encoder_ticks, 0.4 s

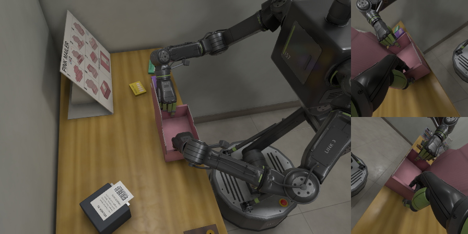R joints 40 24 -32 75 76 -85 -67, 502 -121 808, -1 8 -100, -2 100 8, 22, tips 15 21 124, 15 73 125, 6 43 74, -10 40 66, -21 39 60. L joints 50 33 -58 80 91 -67 -59, 488 95 806, -1 -7 -100, -1 100 -7, 1, tips 15 -36 125, 17 -58 124, 6 -45 62, -11 -43 56, -22 -42 51. Torso joints 414. Base. Camera 688 620 1680, -17 -62 -77, -97 23 4
2506,2317,1680,2900,2916,1082,1286,22,15,21,124,15,73,125,6,43,74,-10,40,66,-21,39,60,2615,2422,1389,2960,3079,1285,1382,1,15,-36,125,17,-58,124,6,-45,62,-11,-43,56,-22,-42,51,414,0,0,2048

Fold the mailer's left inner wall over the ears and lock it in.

2507,2318,1681,2903,2916,1081,1290,22,15,21,124,15,73,125,6,43,74,-10,40,66,-21,39,59,2616,2423,1390,2963,3080,1284,1385,23,16,-20,125,15,-72,125,6,-44,69,-11,-41,61,-21,-40,55,414,0,0,2048
